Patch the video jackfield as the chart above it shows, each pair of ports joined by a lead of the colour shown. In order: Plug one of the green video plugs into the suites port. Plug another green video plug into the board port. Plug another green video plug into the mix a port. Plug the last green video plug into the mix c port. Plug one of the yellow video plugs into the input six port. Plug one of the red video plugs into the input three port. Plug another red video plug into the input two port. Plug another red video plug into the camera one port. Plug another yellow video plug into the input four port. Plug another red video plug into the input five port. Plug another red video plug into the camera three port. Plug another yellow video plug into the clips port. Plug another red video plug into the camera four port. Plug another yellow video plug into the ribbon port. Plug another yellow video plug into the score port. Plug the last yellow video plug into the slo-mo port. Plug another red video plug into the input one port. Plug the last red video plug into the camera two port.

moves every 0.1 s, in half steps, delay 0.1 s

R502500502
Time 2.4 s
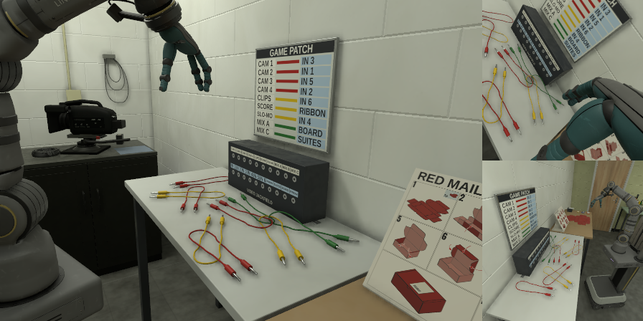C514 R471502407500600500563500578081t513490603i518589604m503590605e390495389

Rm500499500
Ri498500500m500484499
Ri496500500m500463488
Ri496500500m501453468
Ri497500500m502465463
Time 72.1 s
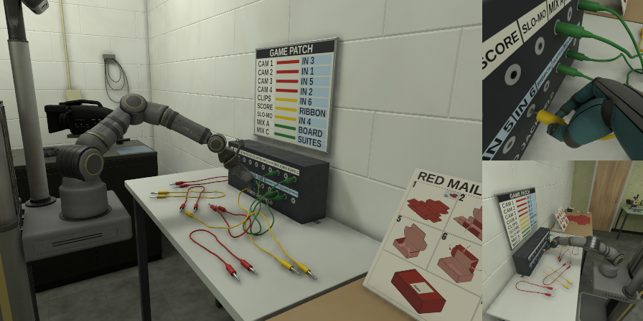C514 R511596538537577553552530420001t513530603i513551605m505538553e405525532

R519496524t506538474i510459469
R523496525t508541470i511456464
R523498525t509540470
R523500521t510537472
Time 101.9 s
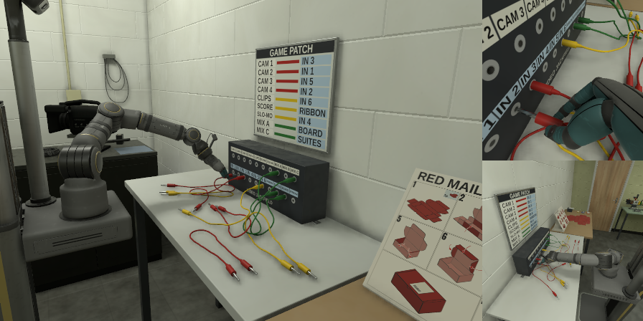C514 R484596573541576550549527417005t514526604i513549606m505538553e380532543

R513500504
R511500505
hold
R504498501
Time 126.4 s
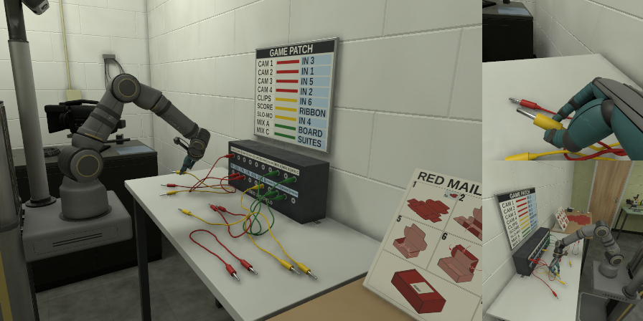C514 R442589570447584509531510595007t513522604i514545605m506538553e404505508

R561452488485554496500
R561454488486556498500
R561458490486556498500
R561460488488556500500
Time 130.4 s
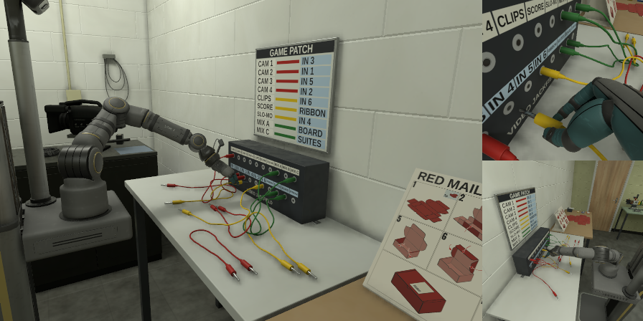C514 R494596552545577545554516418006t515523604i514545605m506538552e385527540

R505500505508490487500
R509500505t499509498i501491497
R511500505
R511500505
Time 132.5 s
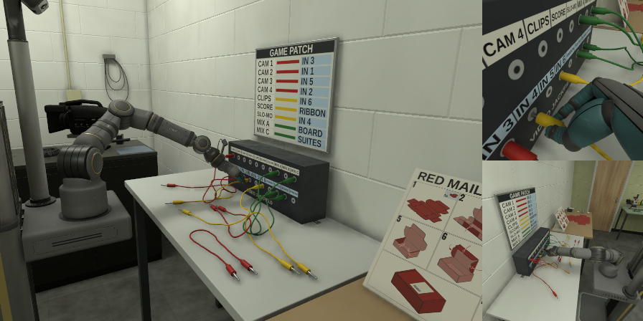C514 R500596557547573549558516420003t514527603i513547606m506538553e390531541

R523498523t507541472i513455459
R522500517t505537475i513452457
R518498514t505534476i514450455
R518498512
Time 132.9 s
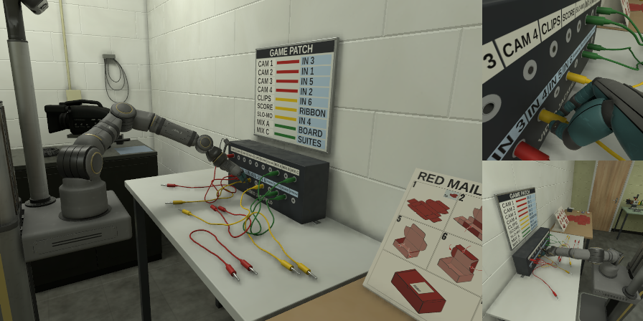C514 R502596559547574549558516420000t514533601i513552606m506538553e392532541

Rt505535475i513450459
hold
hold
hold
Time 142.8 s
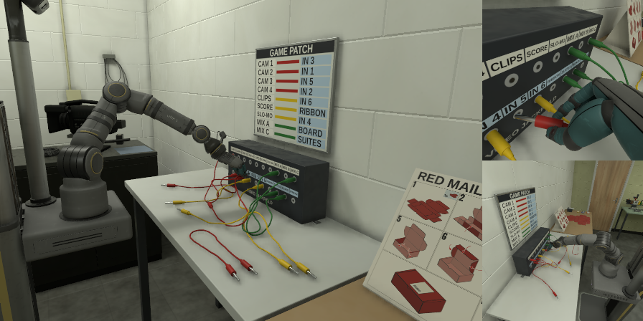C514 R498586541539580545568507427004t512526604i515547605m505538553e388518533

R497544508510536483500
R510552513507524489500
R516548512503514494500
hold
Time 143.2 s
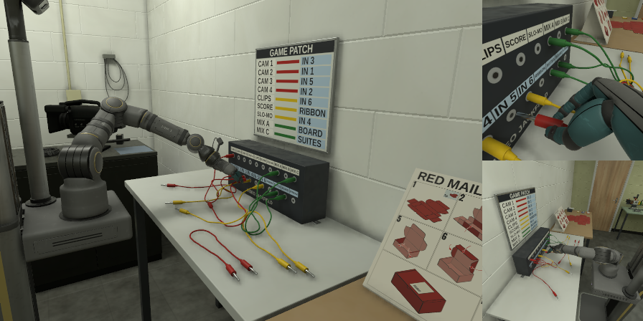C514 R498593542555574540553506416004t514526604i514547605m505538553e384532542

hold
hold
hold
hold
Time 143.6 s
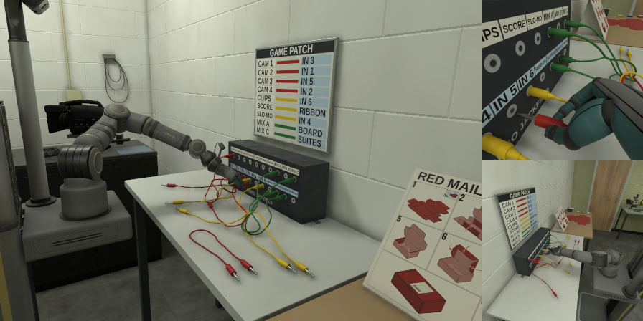C514 R500596543556573539552506415004t514526604i514547605m505538553e385534543

R502500500
R502500500500504502500
R504500503499512504500
R506500503497514504500
R507500505
R509500505
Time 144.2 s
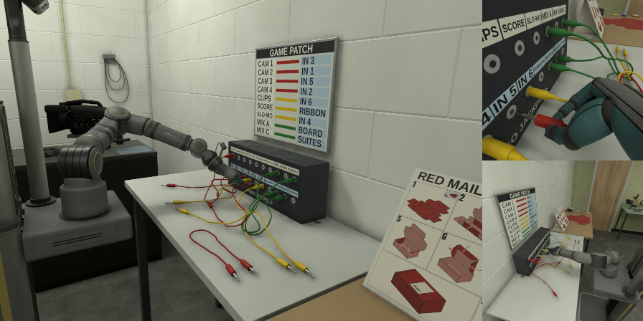C514 R500596543557574535547506412004t514526604i514547605m505538553e385538545

R509500505
R511500505
R511500505
R511500505
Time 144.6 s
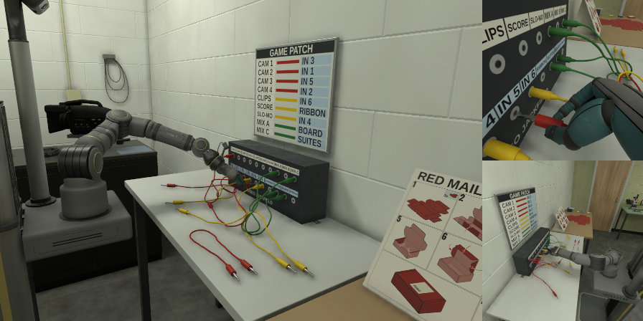C514 R502596544557575534546506411004t514526604i514547605m505538553e386539545

R511498505
R509498505
hold
hold
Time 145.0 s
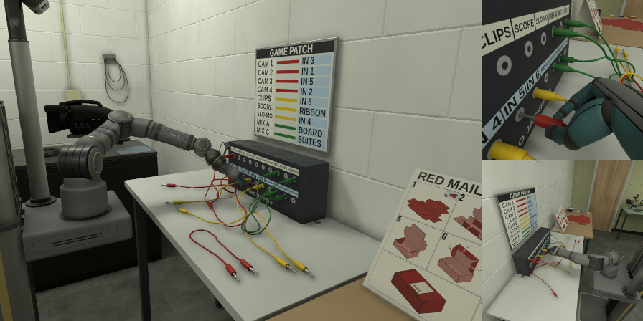C514 R503596545557575534546506411004t514526604i514547605m505538553e388540545

hold
hold
R504500501t505531486i506471482
R509500505t507543472i510460467
R513500508t508544470i511459464
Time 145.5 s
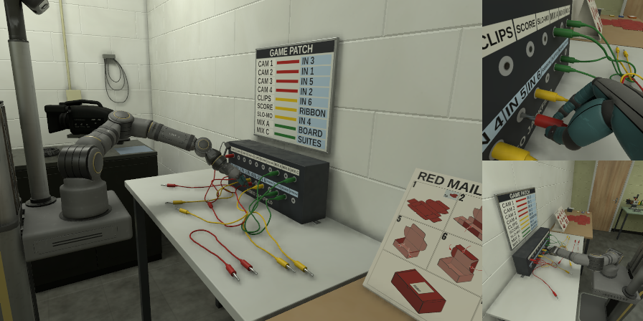C514 R503596546557575534546506411003t514526604i514547605m505538553e388540545

R513500510t508545469i512458463
R514498514i512457462
R514498518t509541471i513455460
R517498522t509538473i514452458e510516503
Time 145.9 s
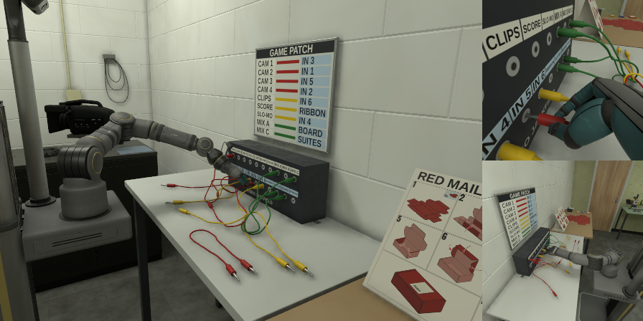C514 R505596547557575534546506411000t512533602i513552606m505538553e389541545

R521500525t509535475i514451457e512518502
R525502525t509536473i513450461e518518502
R523500519e518512500
R525500519502498500500e518514500
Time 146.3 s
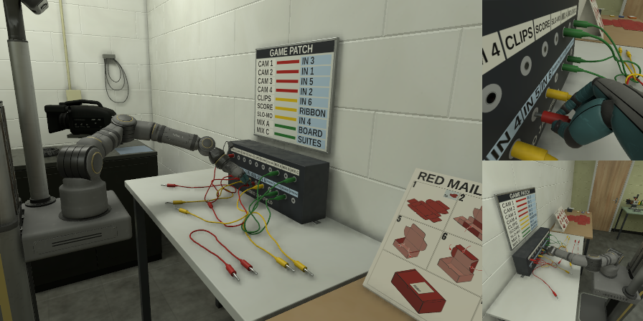C514 R506596549557575534545506411000t510536601i512556606m505538553e391544546

R526500517e518508498
Rt511532476e516506498
hold
hold
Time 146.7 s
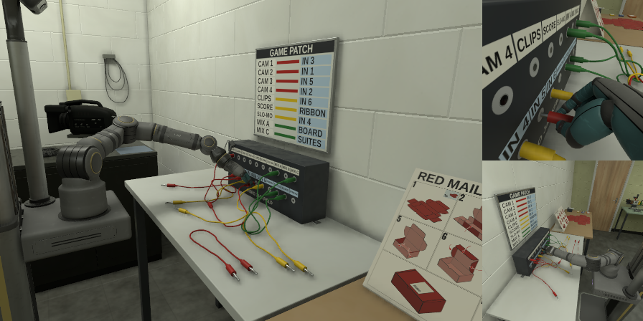C514 R507596551556576534545506411000t506538599i512557606m505538553e392545546

hold
R514502500t513530479i513448463
R511504492t512527483i512450468
R508504487t511525485i511452471
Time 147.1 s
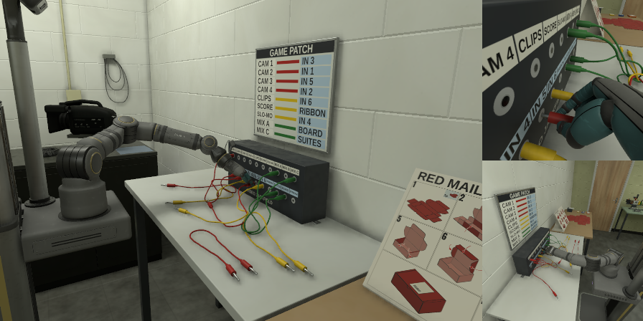C514 R507596551556575534545507411000t506538600i512557606m505538553e392544546

R506504483t508519490i507463483
R506504485t502508497i502488497
R505504489t499504498i499504500
Rt500505498i499507500
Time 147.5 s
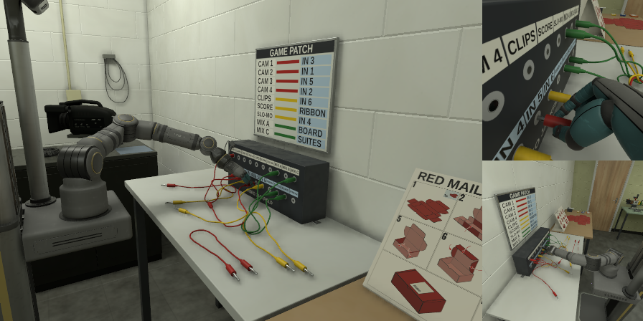C514 R507596549556575535546507411002t506531602i513553606m505538553e392543545

Rt500504498i499506500
Rt500503498i500505500
Rt501500499m500500501
Ri500501500
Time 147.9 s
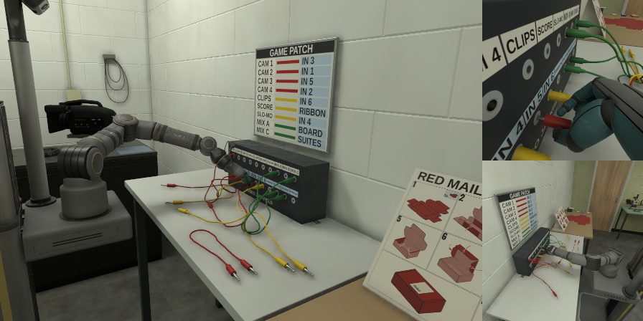C514 R508596549556575535546507412008t506529601i512560606m505538553e392543545

R501500494t501502498
R493500491t501504498
R482500486
R474500483t501505498
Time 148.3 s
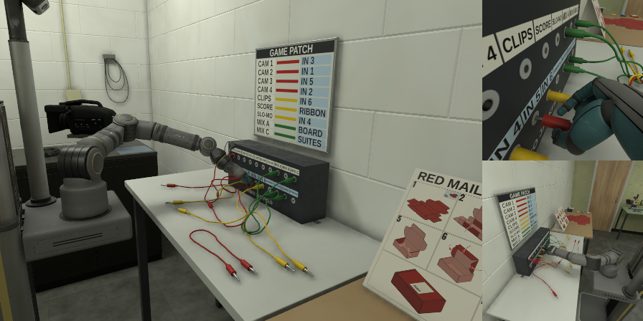C514 R507596548556575535546506412009t507528601i512560606m505538554e391542545

R471500482
R480500486t501505498
Rt500504499
Rt500502500
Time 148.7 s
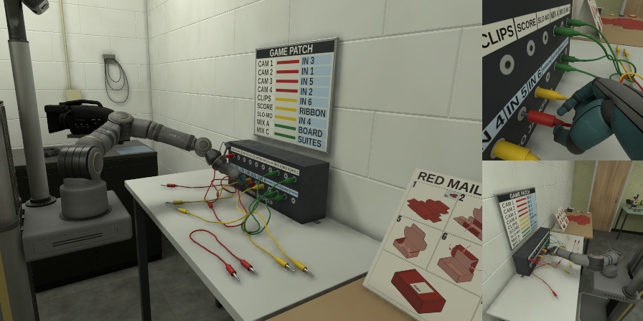C514 R503596546557575535546506411004t507532599i512560606m505538554e387540545

Rt504492505i500493499m500499509
Rt506489505i501491499
Rt505490504
Ri501494500m500500502
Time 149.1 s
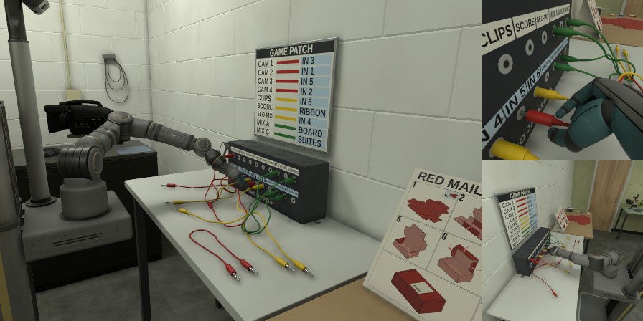C514 R503596546556575535546506411009t512523604i513553605m505537562e387540545

Ri500495500
Ri500495500
Rt500502500i500498500
Rt501510498i502492497m500500499
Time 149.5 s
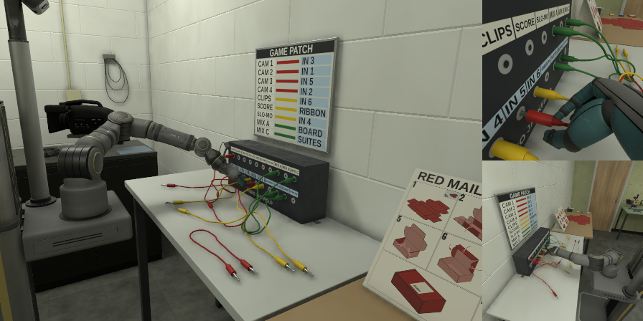C514 R503596546556575535546506411009t513522604i513549606m505537562e387540545

Rt502521493i504481491m500500497
Rt503529487i506473484
Rt503524489i505477486m500500497
R504498503t502515494i503483491m500500497
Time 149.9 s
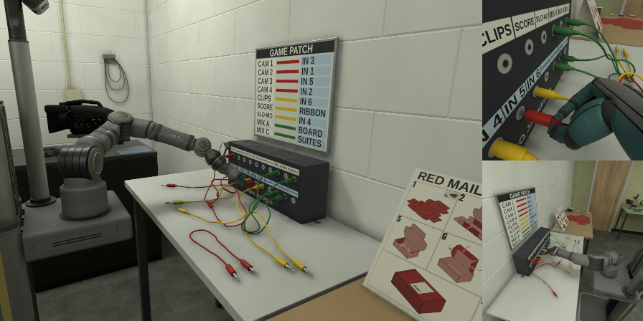C514 R503597546556575535546506411000t513530602i514544604m505537559e387540545

R509498509
R514498512t503518492i504480489m500500497
R518498516t503521490i504477486
R520498517t504524488i505475484m500500497
R525498521
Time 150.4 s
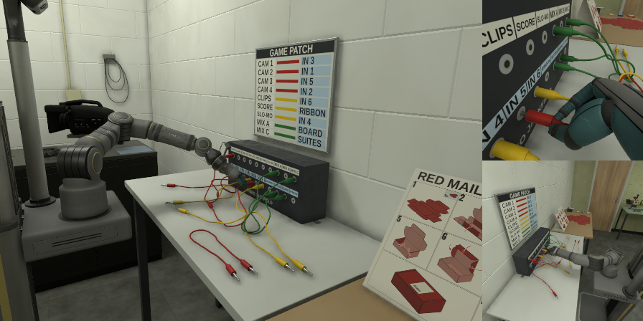C514 R503596546556575534545506411000t511531602i514545604m506537556e388541545

R527500523t505526488i506473484m500500498
R529500524m500501498
R525498519
hold
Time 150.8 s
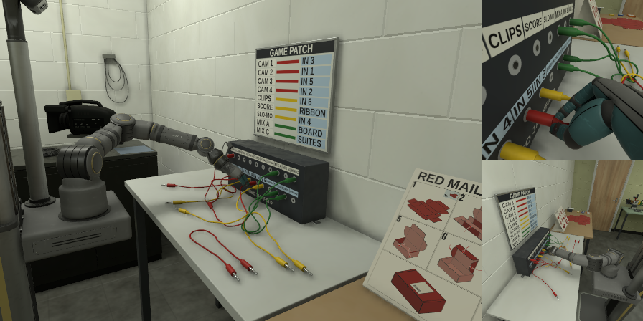C514 R505597547556576534545506411000t511532602i514546604m506537553e390543545

hold
hold
R509496507t505521490i505474486
R502496500t504516493i504481491
R502496498t501506498i501493497
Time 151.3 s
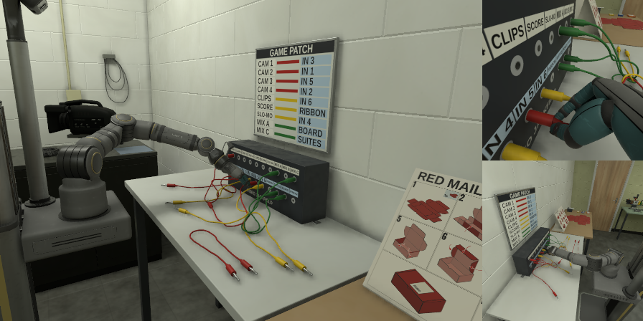C514 R505596547556575534545506411000t511532603i514546605m506538553e390542545

Rt499500500i500501500
R502498500t500499500
R502498500t500499500i500501500
Rt500498499i500502499
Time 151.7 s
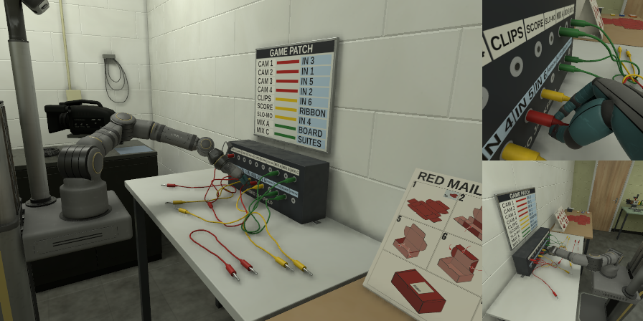C514 R505596547556575535546506411001t511529603i513548605m506538553e389541545

Rt501495500i500506500m500500501
Rt501490501i499511500m500500502
Ri499511500m500499506
Rt501494501i499506500m500497505
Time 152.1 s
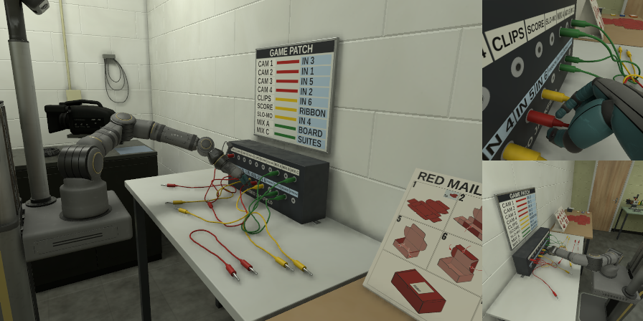C514 R505596547556575535546506411014t511521604i513558605m506537555e389541545

Ri500501501m500499506
R499500496m500500504
Rm500501503
hold
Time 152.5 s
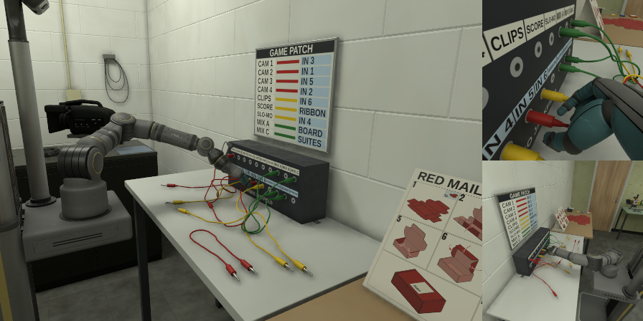C514 R505596547556575535546506411016t512519604i513560606m506536561e389541545

R502500498
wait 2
R489470489501492504500
R475442477501484508500
R457426461502472516500
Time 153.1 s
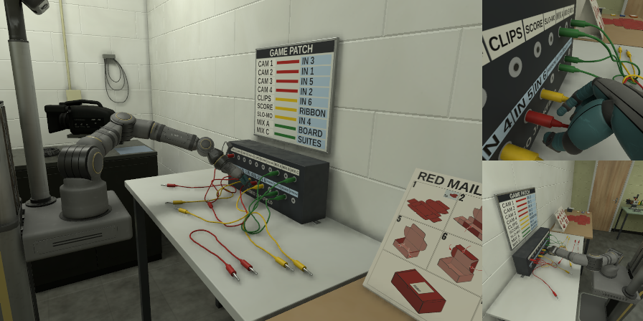C514 R504594546555575536548507412016t512519604i513559606m506536562e388536544

R445434451501460524500
R438450446500452530500
R438466446498448533500
R439480448496446533500
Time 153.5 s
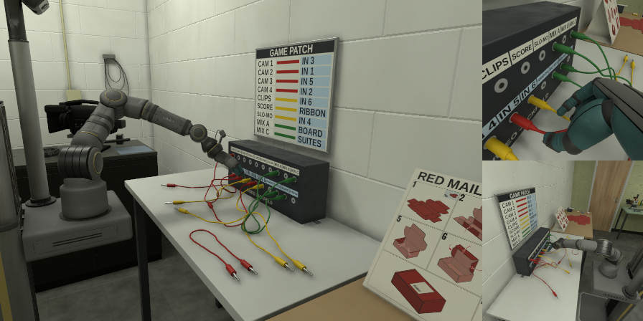C514 R495584539535581546565515425016t512519604i513559606m506536562e387511526

R441488449494444531500
R443494451493442525500
R447498450492440519500
R452506456497440506500
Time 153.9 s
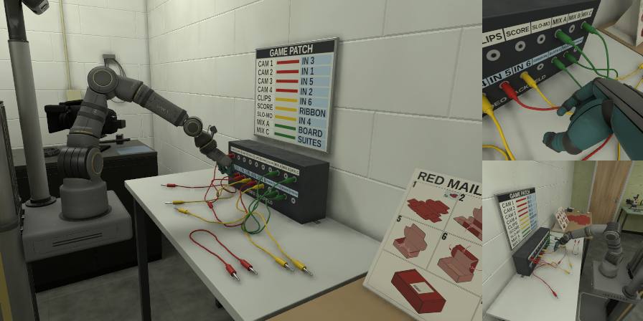C514 R484582531506586550582525448016t512519604i513559606m506536562e389499505

R459512463499440496500
R468516472506444485500
R477520477511448478500
R485526480517452476500
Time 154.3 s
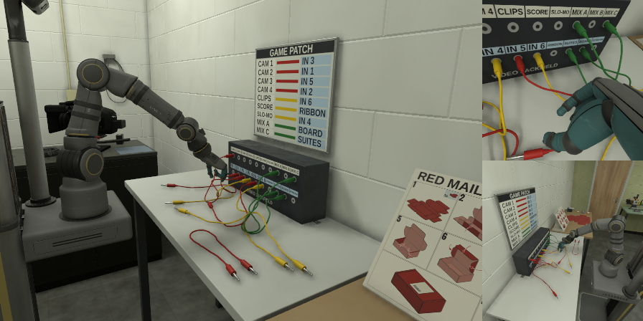C514 R476584525491586550595523478016t512519604i513559606m506536562e390496492

R491530479521454473500
R495536480523456473500
R499542480525456475500
R501550478521458479500
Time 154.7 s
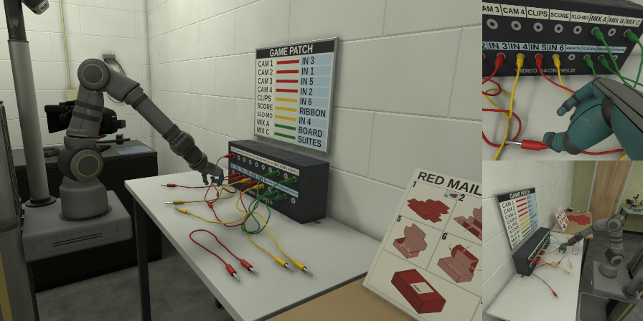C514 R474590522488581557599511506016t512519604i513559606m506536562e397498493

R501558476518462484500
R499552480511470491500
R498534488
hold
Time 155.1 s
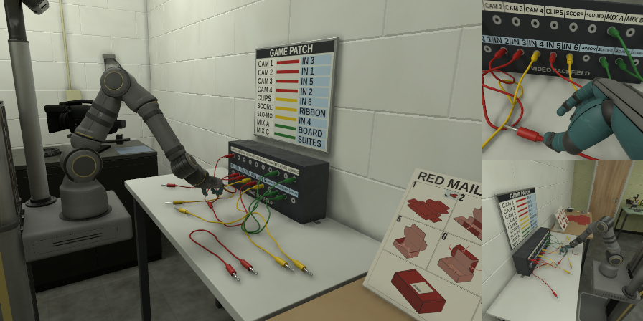C514 R473598519482577561596501527016t512519604i513559606m506536562e410505498

R498504498502496500500
hold
R500500500
R502500500500500500500
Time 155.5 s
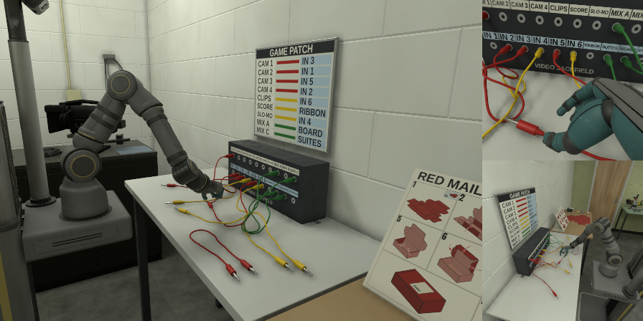C514 R473600518481576562596500530016t512519604i513559606m506536562e411505498

R501502504
R498514516
R496526533
R494538543
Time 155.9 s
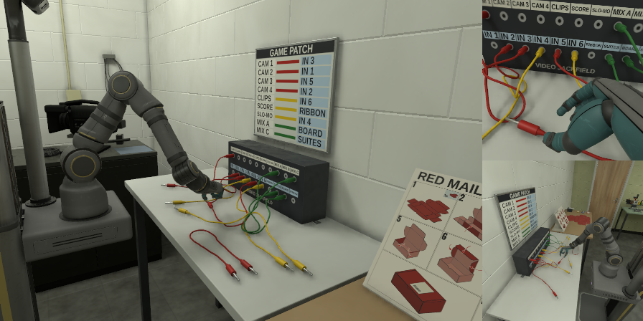C514 R473601521481576562596500530016t512519604i513559606m506536562e412506499

R494542543
R495542537
R496538529t501502501i500496500
R497534523t501504501i500493500
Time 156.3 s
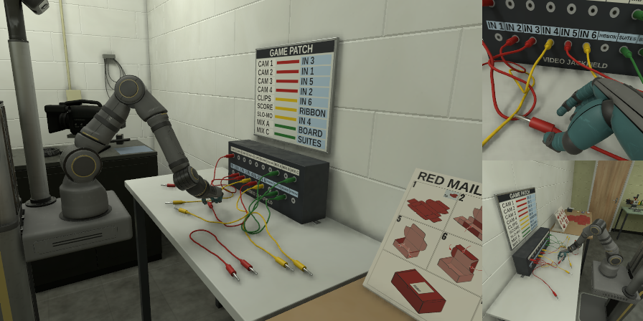C514 R472608527481576562596500529016t512519604i513559606m506536562e415510503

R498526516t500504500
R499518508t500506500i500493500
Rt500505500i501493500
Rt500505500i501493500
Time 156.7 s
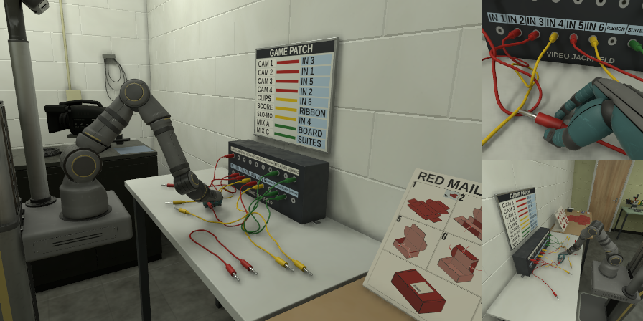C514 R472611529481576562596500529007t513524605i513551606m506537562e417511505

Rt499506500i501492499
Rt500505498i501492497
Rt500513496i502486494m500500498
Rt501520492i504479490m500500497
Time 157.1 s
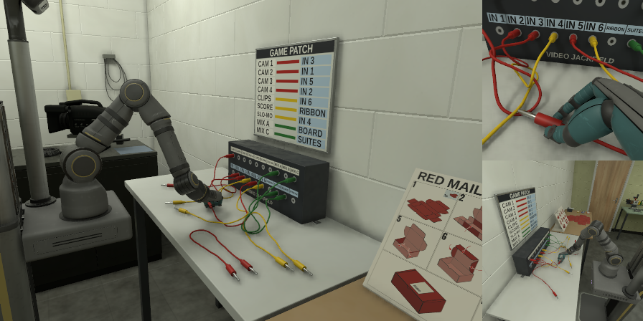C514 R472612529481576562596500529004t514525605i514548606m506537561e417512505

Rt501522492
Ri504479491m500500497
hold
R500486502498502500500m500500497
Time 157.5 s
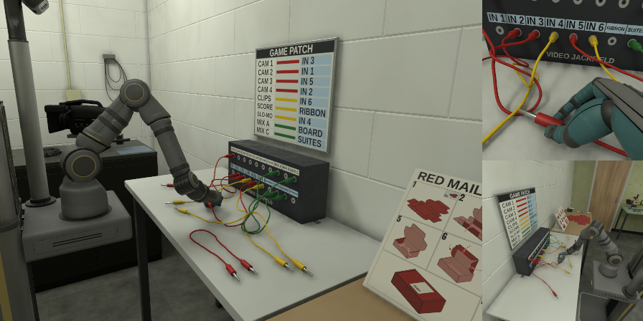C514 R472612529481576562596500529003t514526605i513547606m506537558e417512505

R503452506498504502500
R510414517498510502500t500519493i503482492m500500497
R518384530497516504500t500513496i502488495
R529374549495520509500t500510497i501490496m500500498
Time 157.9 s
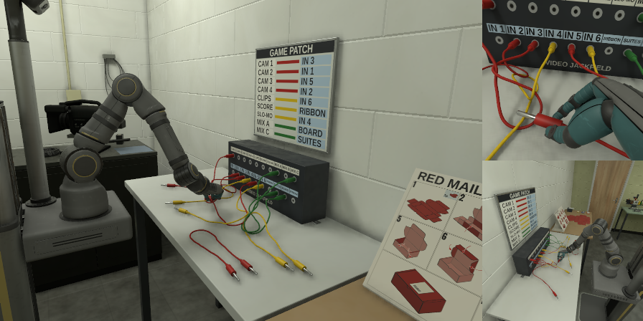C514 R473601531483577562597502525003t512526604i516548606m506537555e408504501

R541374567493526511500t503511497i500489496m500501498
R551380584492530513500t503513496i501486495
R559390597492536513500t504515495i502484494
R557402597494542513500t503517494i502482493
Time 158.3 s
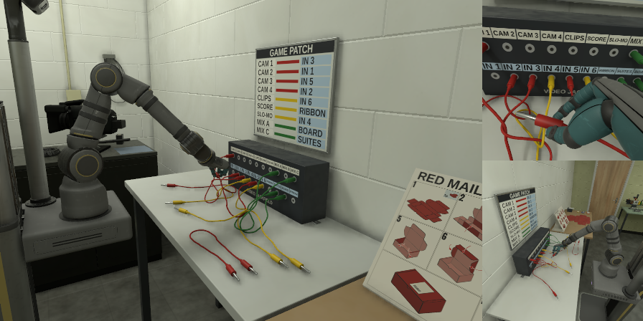C514 R480581544486579560599510509004t513526605i513548606m506538553e397499498

R548416591497550510500t503519493i504481492
R534434572501556506500t503521492i501479490
R517452552502560502500t505521492
R502468532503560496500
